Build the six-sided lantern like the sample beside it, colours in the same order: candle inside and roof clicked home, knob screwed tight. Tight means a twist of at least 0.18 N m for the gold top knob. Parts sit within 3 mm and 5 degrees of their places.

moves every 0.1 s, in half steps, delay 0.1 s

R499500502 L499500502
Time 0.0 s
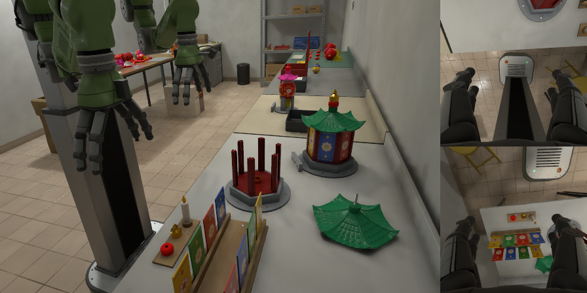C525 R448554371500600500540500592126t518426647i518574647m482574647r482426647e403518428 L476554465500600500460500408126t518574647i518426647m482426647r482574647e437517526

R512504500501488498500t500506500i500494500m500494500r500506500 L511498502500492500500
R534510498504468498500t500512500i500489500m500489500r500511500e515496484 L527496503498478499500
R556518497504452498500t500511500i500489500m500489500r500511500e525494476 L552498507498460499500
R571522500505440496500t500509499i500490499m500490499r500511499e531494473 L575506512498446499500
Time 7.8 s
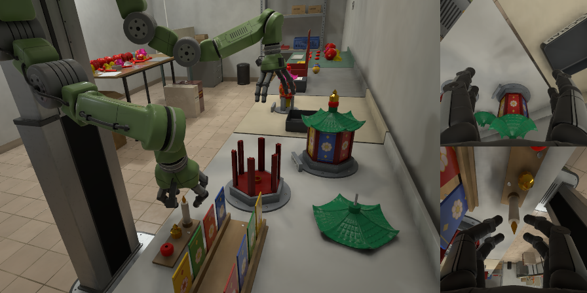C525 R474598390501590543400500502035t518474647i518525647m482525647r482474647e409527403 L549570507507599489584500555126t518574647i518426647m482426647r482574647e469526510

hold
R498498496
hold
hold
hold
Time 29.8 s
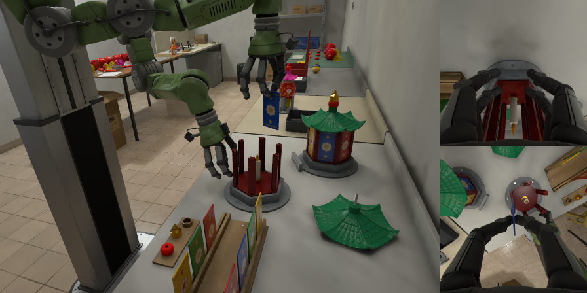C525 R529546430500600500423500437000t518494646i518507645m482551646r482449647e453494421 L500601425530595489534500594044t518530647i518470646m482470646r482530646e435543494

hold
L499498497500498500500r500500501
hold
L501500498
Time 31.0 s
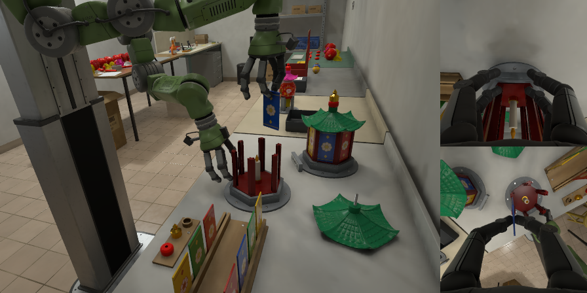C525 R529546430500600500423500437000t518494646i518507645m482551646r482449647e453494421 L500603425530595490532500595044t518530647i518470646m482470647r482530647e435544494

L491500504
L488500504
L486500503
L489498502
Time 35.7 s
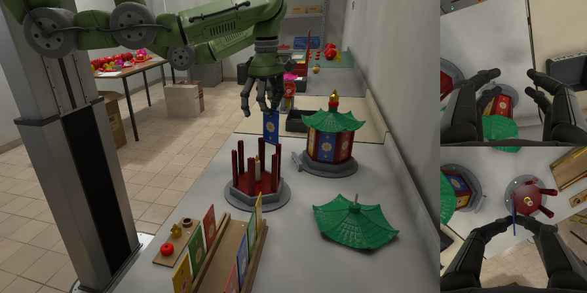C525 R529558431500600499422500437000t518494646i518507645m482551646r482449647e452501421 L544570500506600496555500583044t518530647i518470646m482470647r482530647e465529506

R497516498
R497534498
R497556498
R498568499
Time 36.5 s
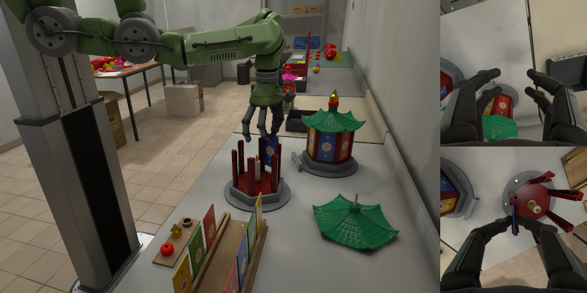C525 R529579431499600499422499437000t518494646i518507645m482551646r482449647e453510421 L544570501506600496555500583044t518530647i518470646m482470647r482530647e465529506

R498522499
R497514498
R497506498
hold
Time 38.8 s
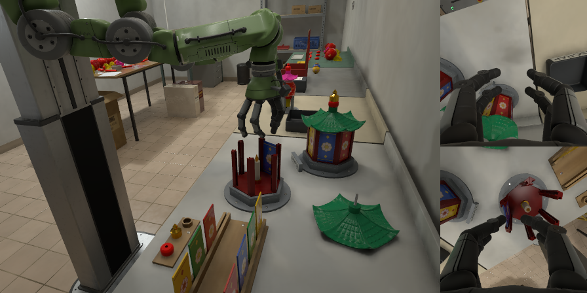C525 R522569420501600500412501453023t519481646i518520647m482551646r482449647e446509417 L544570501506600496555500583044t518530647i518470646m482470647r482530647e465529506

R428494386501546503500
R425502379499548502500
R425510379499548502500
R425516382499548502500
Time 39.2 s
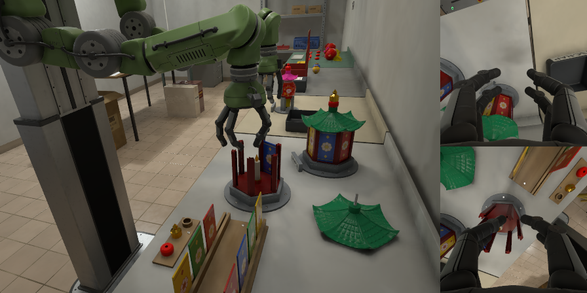C525 R509569398501600500402501482023t519481646i518520647m482551646r482449647e432514408 L543570500506600496555500583044t518530647i518470646m482470647r482530647e465529506

R427526383499548502500
R430534390499546502500e459516472 Le503502499
R440538408499540502500
R453538428499532502500
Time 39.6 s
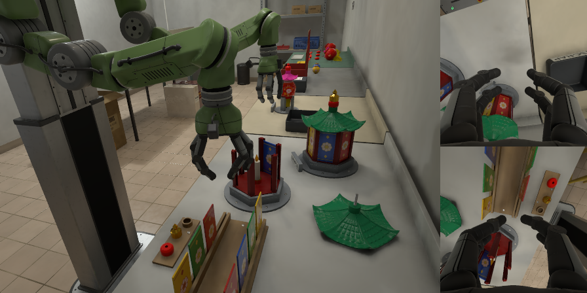C525 R495576375500600500401500515023t519481646i518520647m482551646r482449647e423518402 L543570500506600496555500583044t518530647i518470646m482470647r482530647e465529506

R471548453499526502500
R483556478499522502500
R491552492498518499500
R497542498498510499500
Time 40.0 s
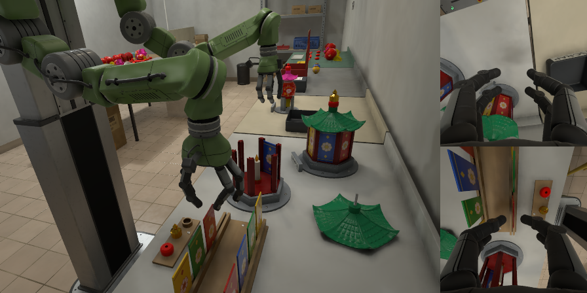C525 R491587368500600500405500532023t519481646i518520647m482551646r482449647e421523401 L544570500506600496555500583044t518530647i518470646m482470647r482530647e465529506

R497524501
R497508501
hold
R498500499
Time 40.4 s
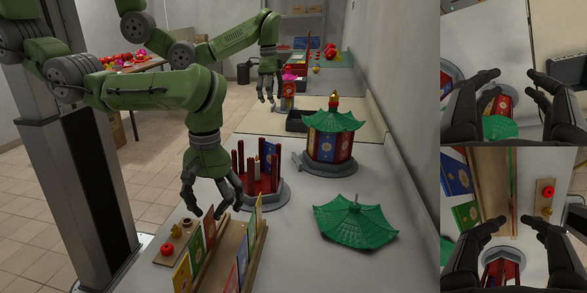C525 R491590368500600500406500533023t519481646i518520647m482551646r482449647e421524401 L543570500506600496555500583044t518530647i518470646m482470647r482530647e465529506

hold
R497498501500502500500
R497498501
hold
Rt500507500i500492500
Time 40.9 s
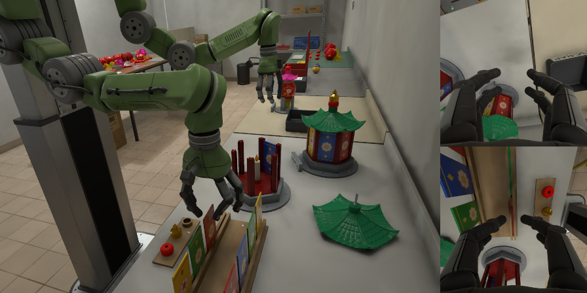C525 R491590368500600500406500534023t519481646i518520647m482551646r482449647e421524401 L543570500506600496555500583044t518530647i518470646m482470647r482530647e465529506

Rt500515499i500486498
Ri500486498
hold
Rt500505498i500494498
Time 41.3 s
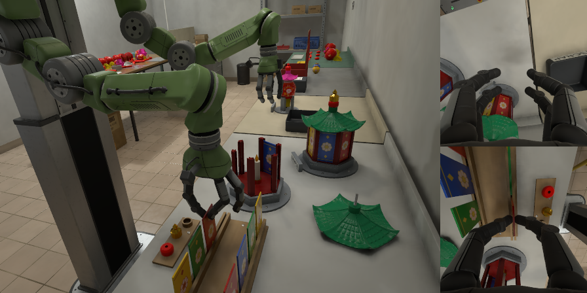C525 R491590368500600500406500534000t519493646i518508646m482551646r482449647e421524401 L543570500506600496555500583044t518530647i518470646m482470647r482530647e465529506

Rt500507497i500491497
Rt499509496i500488495
Rt499511495i500484493
Rt499513493i500482491
Rt500514493i500481490
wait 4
R499498502
hold
hold
hold
R499478502
R500454504500504500500
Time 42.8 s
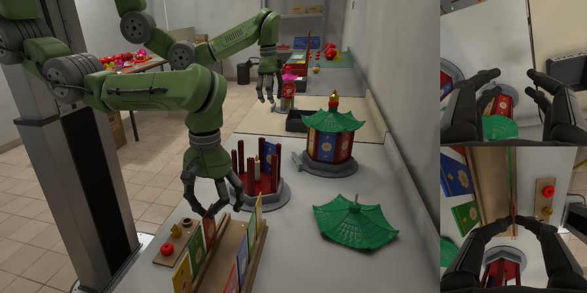C525 R491590368499600500406499534000t518494645i518508646m482551646r482449647e421524401 L543570500506600496555500583044t518530647i518470646m482470647r482530647e465529506

R508436521500516500500
R515428543500528500500
R528420565500536500500
R536418582500540500500
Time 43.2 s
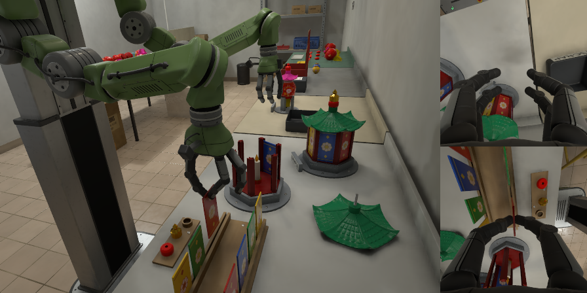C525 R495574377500600499414500550000t518494645i518508646m482551646r482449647e422520403 L543570500506600496555500583044t518530647i518470646m482470647r482530647e465529506

R541418592502544501500
R542422595502544501500
R544428599502544501500
R545438604500544500500
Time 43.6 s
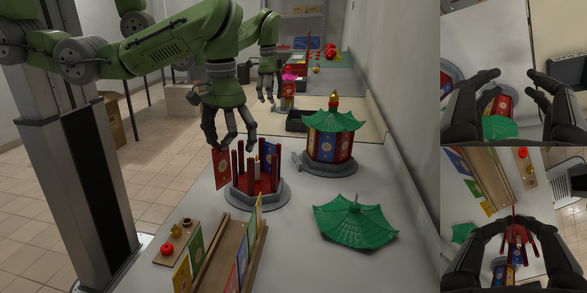C525 R503559394500600499431500573000t518494645i518508646m482551646r482449647e430513408 L544570500506600496555500583044t518530647i518470646m482470647r482530647e465529506

R548454608500544500500
R548468611503544499500
R548482611503542499500
R546492607501540498500
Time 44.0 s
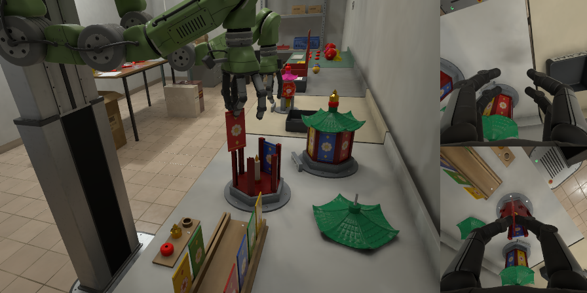C525 R515550421499600499462500593000t518494645i518508646m482551646r482449647e441509417 L544570500506600496555500583044t518530647i518470646m482470647r482530647e465529506

R537500587501534498500
R528504565501526498500
R514512537501516498500
R504518512
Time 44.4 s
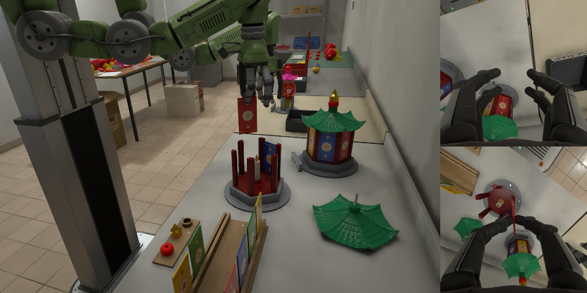C525 R522551436499600499482501598000t518494645i518508646m482551646r482449647e449509423 L544570501506600496555500583044t518530647i518470646m482470647r482530647e465529506

R497516501503502499500
R497508498
R497504498501500498500
hold
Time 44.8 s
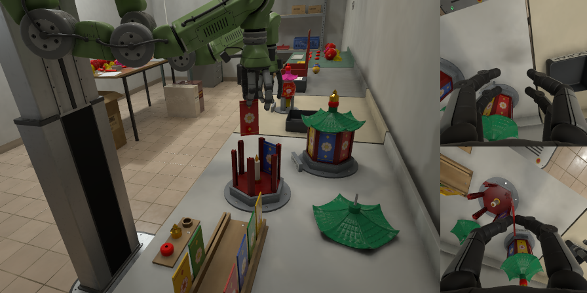C525 R522554437500600500483500598000t518494645i518508646m482551646r482449647e448511423 L543570500506600496555500583044t518530647i518470646m482470647r482530647e465529506

R497500501
hold
hold
hold
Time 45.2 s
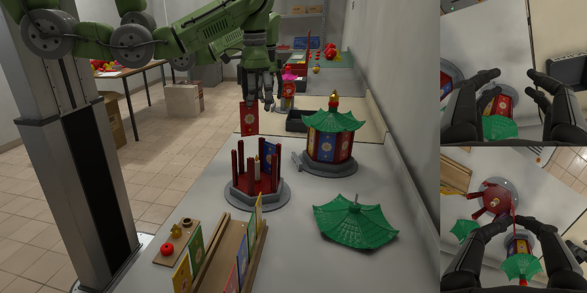C525 R522554437500600500482500598000t518494645i518508646m482551646r482449647e448511423 L544570500506600496555500583044t518530647i518470646m482470647r482530647e465529506

hold
hold
hold
R498498496
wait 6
R496500491500502500500
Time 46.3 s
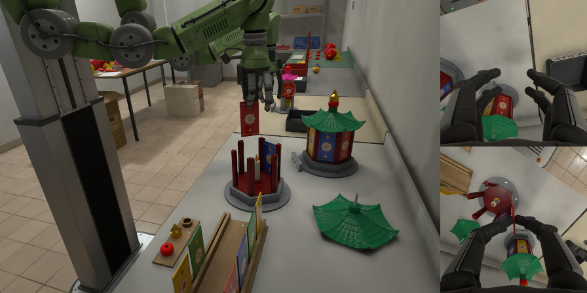C525 R522554436500600500482500598000t518494645i518508646m482551646r482449647e448511423 L544570500506600496555500583044t518530647i518470646m482470647r482530647e465529506

R496502483500504500500
R498502485
R499500490
R499500494
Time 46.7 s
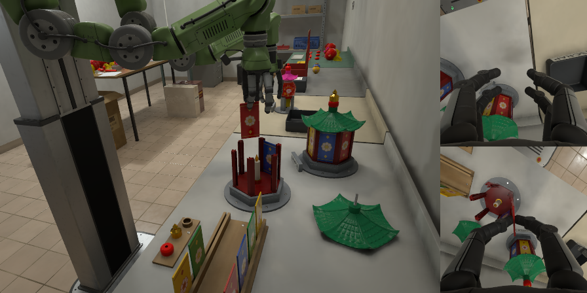C525 R522555434500600500484500599000t518494645i518508646m482551646r482449647e448512422 L544570500506600496555500583044t518530647i518470646m482470647r482530647e465529506

R497504498
R496506500
R496508500
R497510498
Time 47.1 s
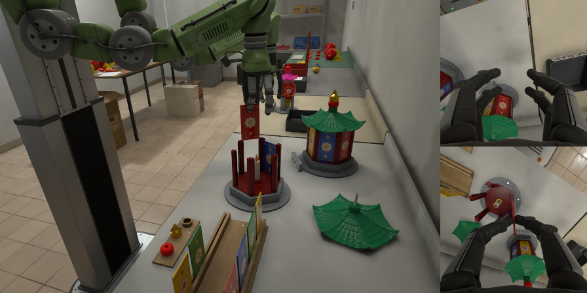C525 R522556434500600500484500599000t518494645i518508646m482551646r482449647e448513422 L544570501506600496555500583044t518530647i518470646m482470647r482530647e465529506

R497510498
R498506499
hold
hold
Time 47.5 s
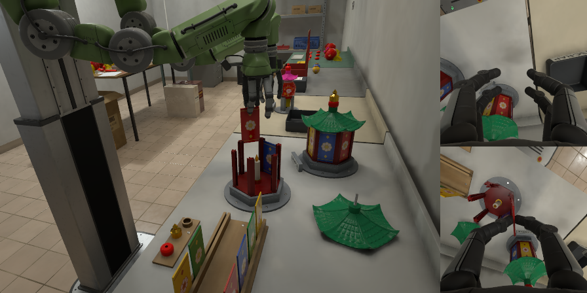C525 R522558434500600500484500599000t518494645i518508646m482551646r482449647e448514422 L544570500506600496555500583044t518530647i518470646m482470647r482530647e465529506

hold
R497516498
R496534495
R496556495
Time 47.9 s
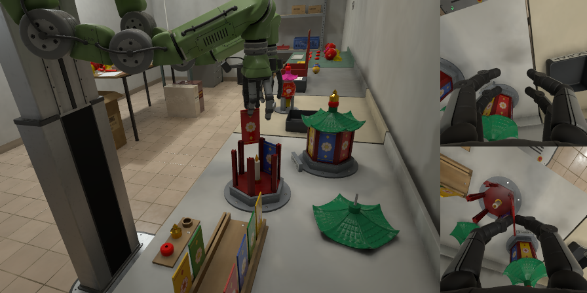C525 R522563434500600500484500599000t518494645i518508646m482551646r482449647e448515422 L543570501506600496555500583044t518530647i518470646m482470647r482530647e465529506

R499568494
R497572493
R497568493
R498552496
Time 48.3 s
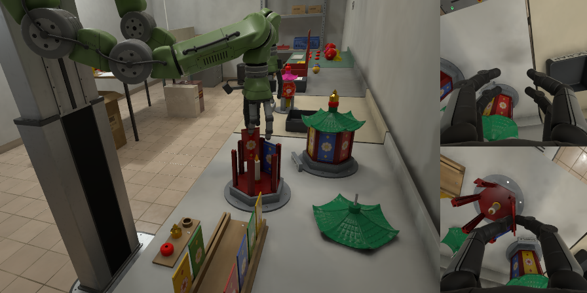C525 R522577433499600500484500599000t518494645i518508646m482551646r482449647e446521421 L544570500506600496555500583044t518530647i518470646m482470647r482530647e465529506

R497536498
R497524498
R497514498
R496506500
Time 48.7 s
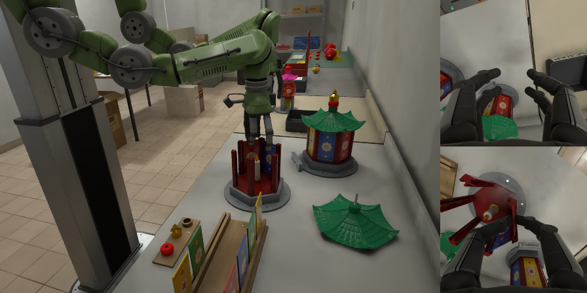C525 R522583432499600500484500599000t518494645i518508646m482551646r482449647e446523421 L544570501506600496555500583044t518530647i518470646m482470647r482530647e465529506

hold
hold
hold
Rt500482500i500510499
Rt500483499i500509499
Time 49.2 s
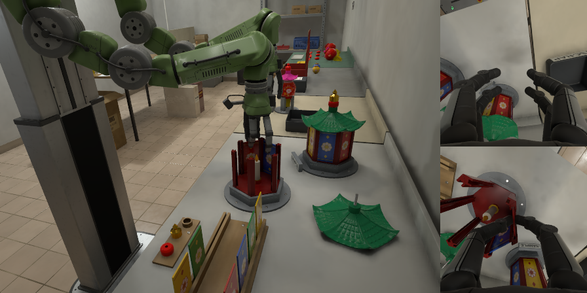C525 R522583433500600500484500599000t518492645i518508645m482551646r482449647e446523421 L544570500506600496555500583044t518530647i518470646m482470647r482530647e465529506

Rt500485497i500509498
Rt500492500i500512500
Rt500500502i500506502
Rt500502503i500503503
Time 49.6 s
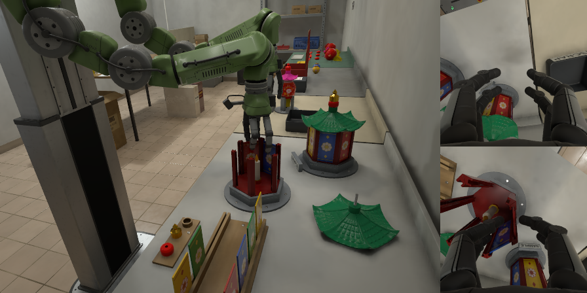C525 R522583432500600500484500599028t518476645i518520644m482551646r482449647e446523421 L544570500506600496555500583044t518530647i518470646m482470647r482530647e465529506

Rt500504502
hold
hold
hold
hold
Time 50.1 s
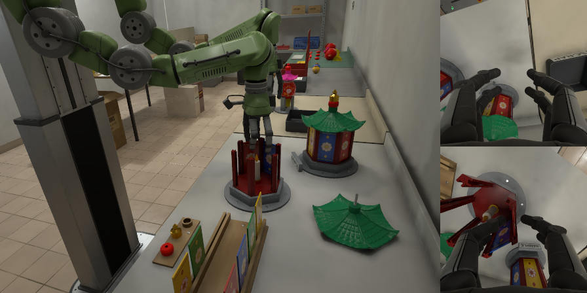C525 R522583433500600500484500599024t518480647i518520647m482551646r482449647e446523421 L544570500506600496555500583044t518530647i518470646m482470647r482530647e465529506

R498478499
R498456496500498500500e504496500 Le503490499
R496440483500488500500
R494438465500476500500
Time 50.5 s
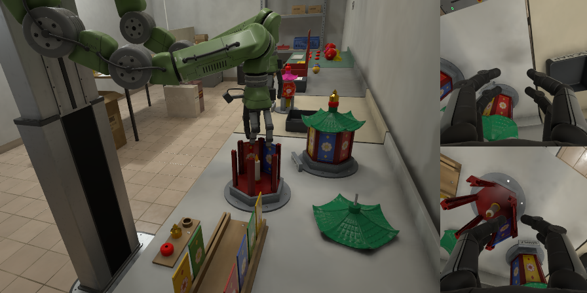C525 R522574430500600500478500598024t518480647i518520647m482551646r482449647e446522421 L544570501506600496556500583044t518530647i518470646m482470647r482530647e465528506

R492452434500464500500
R490472406500456500500
R489490387500450500500
R488498377499446502500
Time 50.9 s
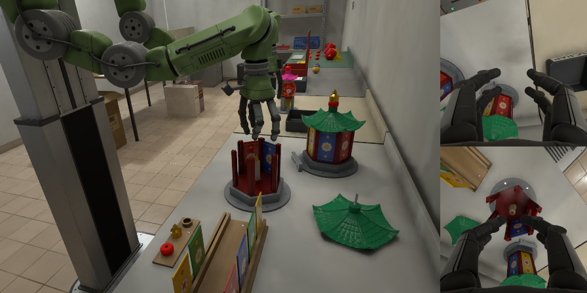C525 R521569413501600500451500587024t518480647i518520647m482551646r482449647e444521413 L543570500506600496555500583044t518530647i518470646m482470647r482530647e465528506

R486506375499444502500
R488512381500446500500
R489522398498454499500
R490530418498460499500
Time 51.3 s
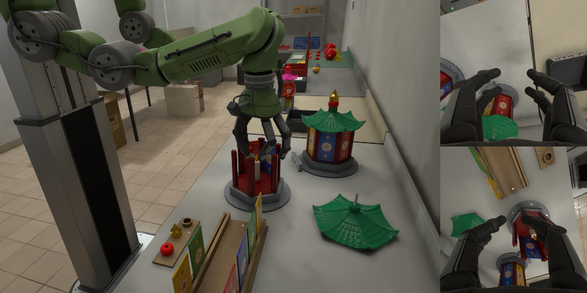C525 R519573386500600501420500560024t518480647i518520647m482551646r482449647e444519403 L544570500506600496555500583044t518530647i518470646m482470647r482530647e465528506

R492538441498466499500
R494542456498470499500
R495552473498472499500
R497558486498474499500
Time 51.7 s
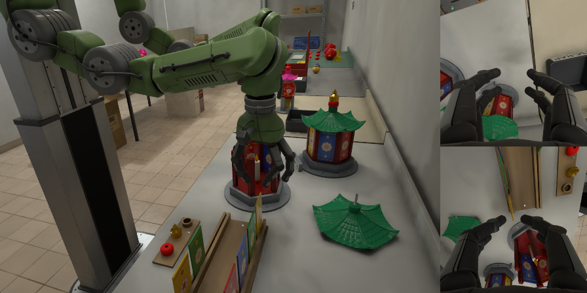C525 R518581378500600500409499542024t518480647i518520647m482551646r482449647e444521399 L543570500506600496555500583044t518530647i518470646m482470647r482530647e465528506

R497550493498482499500
R497536498500490500500
R497520501
R497506501
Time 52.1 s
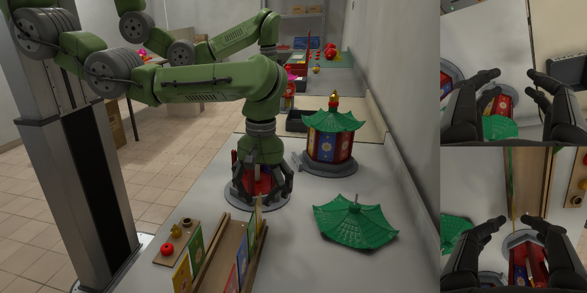C525 R518590377499600500406499534024t518480647i518520647m482551646r482449647e444522399 L544570500506600496555500583044t518530647i518470646m482470647r482530647e465528506

hold
hold
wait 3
R499498502
hold
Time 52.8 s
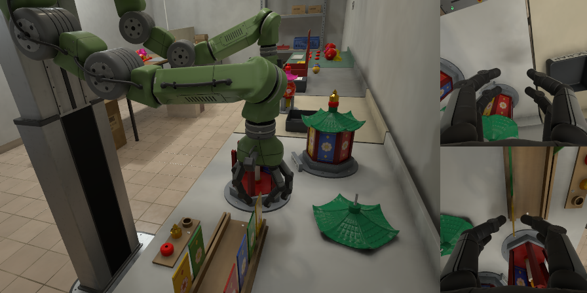C525 R518590377499600500406500534024t518480647i518520647m482551646r482449647e444522399 L544570500506600496555500583044t518530647i518470646m482470647r482530647e465528506

hold
hold
Rt500515498i500486498
hold
Ri500487498
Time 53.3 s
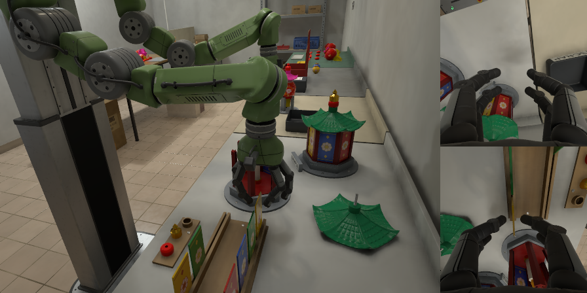C525 R518590377499600500406500534011t518488646i518514646m482551646r482449647e444522399 L543570500506600496555500583044t518530647i518470646m482470647r482530647e465528506

hold
Rt501505499i500491498
Rt501508498i500487496
Rt501510497i500484494
Rt501512495i500482491
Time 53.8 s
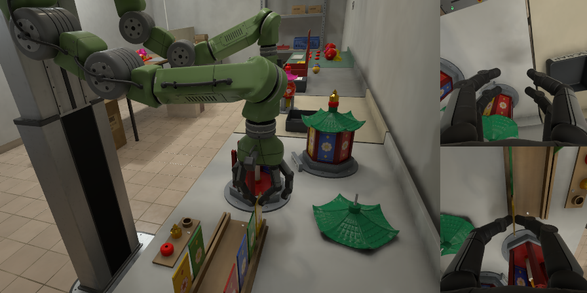C525 R518590377500600500406500534000t519494646i518507646m482551646r482449647e444522399 L543570500506600496555500583044t518530647i518470646m482470647r482530647e465528506

Rt500513493i500481490
Rt500514492
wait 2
R497480501
R496456502
R495430511
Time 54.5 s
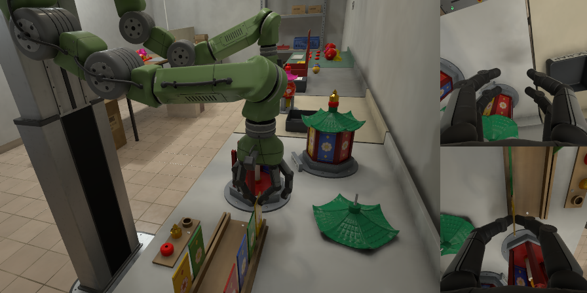C525 R518586377500600500406500534000t519494646i518508646m482551646r482449647e444522399 L544570500506600496555500583044t518530647i518470646m482470647r482530647e465528506

R494414525
R492400542
R489396559500500500500
R485400573
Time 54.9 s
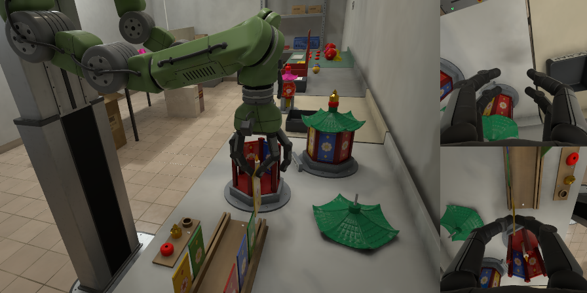C525 R517566386501600500406501534000t519494646i518508646m482551646r482449647e442518403 L543570500506600496555500583044t518530647i518470646m482470647r482530647e465528506

R483408584
R481426597
R480446606e488458542 Le503502499
R478468609
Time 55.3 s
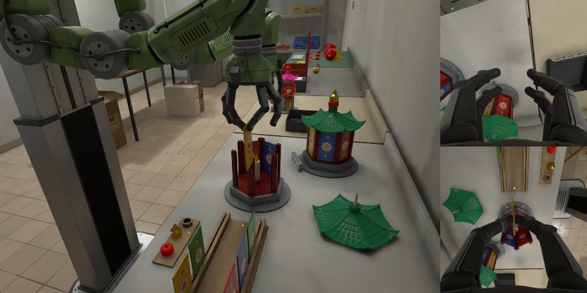C525 R514551403501600499406501534000t519494646i518508646m482551646r482449647e439510411 L543570500506600496555500583044t518530647i518470646m482470647r482530647e465528506

R479488605
R483504586
R487512562
R490518534
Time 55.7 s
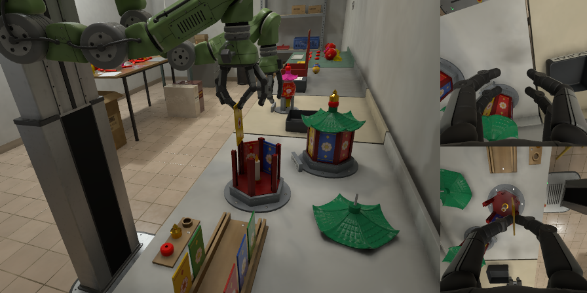C525 R510550424500600499406500534000t519494646i518508646m482551646r482449647e436511418 L543570501506600496555500583044t518530647i518470646m482470647r482530647e465529506

R494522513
R496516502
R498508499
R498504499
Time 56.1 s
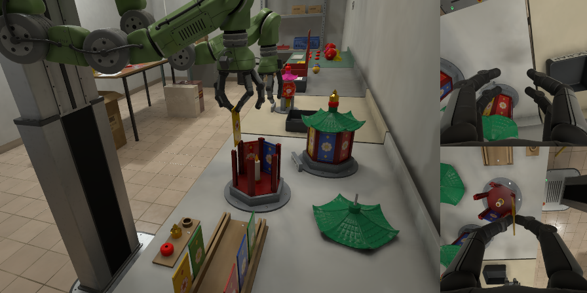C525 R510553426500600500406500534000t519494646i518508646m482551646r482449647e436513418 L544570500506600496555500583044t518530647i518470646m482470647r482530647e465529506

hold
hold
hold
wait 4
R492500502500498500500
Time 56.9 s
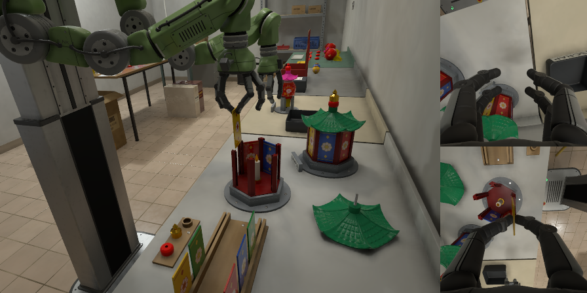C525 R510554426500600500406500534000t519494646i518508646m482551646r482449647e436513418 L544570500506600496555500583044t518530647i518470646m482470647r482530647e465529506

R490500505500496500500
R491500504
R492500502
R496502500
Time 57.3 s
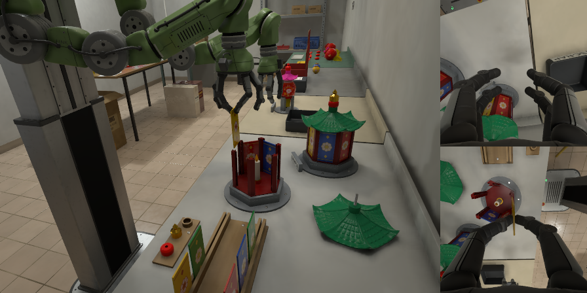C525 R508554427500600500405500532000t519494646i518508646m482551646r482449647e435514418 L543570500506600496555500583044t518530647i518470646m482470647r482530647e465529506

R498504499
R498506499
R497508498
R497510498
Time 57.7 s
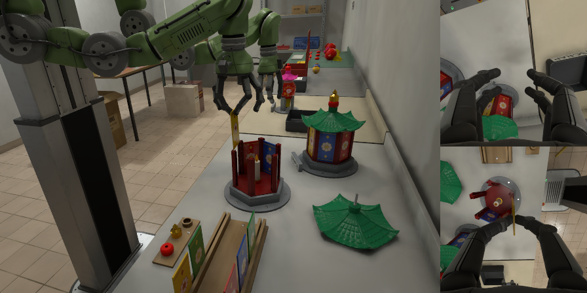C525 R508556427500600500405500532000t519494646i518508646m482551646r482449647e435515418 L544570500506600496555500583044t518530647i518470646m482470647r482530647e465529506

R496510500
R497506501
hold
hold
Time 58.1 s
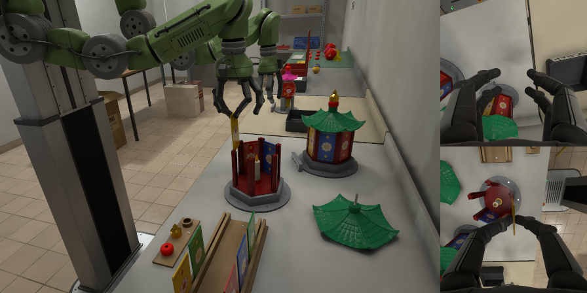C525 R508557427500600500405500532000t519494646i518508646m482551646r482449647e434516419 L544570500506600496555500583044t518530647i518470646m482470647r482530647e465529506

R497500498
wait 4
R498514499
R498534499
R499554497
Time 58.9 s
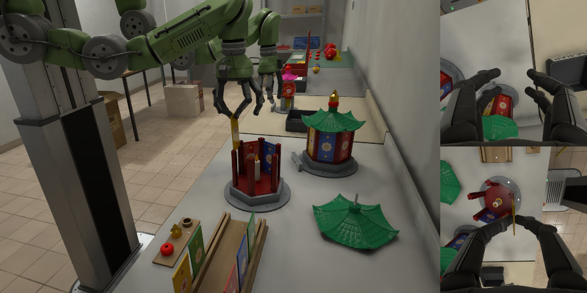C525 R508560427500600500405500532000t519494646i518508646m482551646r482449647e434518418 L543570500506600496555500583044t518530647i518470646m482470647r482530647e465529506

R500568496
R500572496
R499568497
R499552497
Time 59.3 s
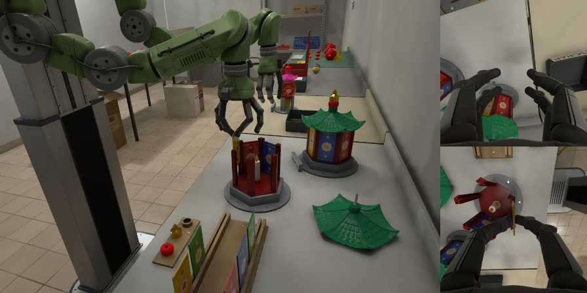C525 R509574427499600500405499532000t519494646i518507646m482551646r482449647e433524418 L544570500506600496555500583044t518530647i518470646m482470647r482530647e465529506

R498538499
R498524499
R497514498
R497506498
